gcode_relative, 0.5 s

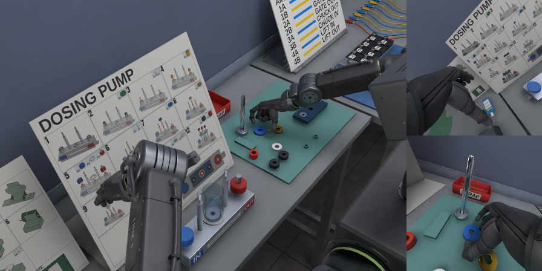R 565 -327 26, 7 43 -90, 99 -15 0, 31, tips 13 10 93, 13 70 96, 6 37 62, -9 34 55, -18 33 50. L 438 277 302, 0 0 -100, -100 0 0, 81, tips 13 10 103, 18 -89 104, 3 -90 105, -11 -90 102, -24 -88 86. Base. Camera -7 587 934, 50 -56 -66, -76 -65 -2

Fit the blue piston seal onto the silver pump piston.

T1 G91 G1 X0.3 Y0.5 Z-6.2 A0.0 B0.0 C0.0 S31.4
T1 M100 (thumb) 0.4 -3.4 -0.2
T1 M100 (index) -0.2 2.5 -2.6
T1 M100 (middle) 0.0 0.1 -0.9
T1 M100 (ring) 0.1 0.8 0.1
T1 M100 (little) -0.4 0.0 -0.2
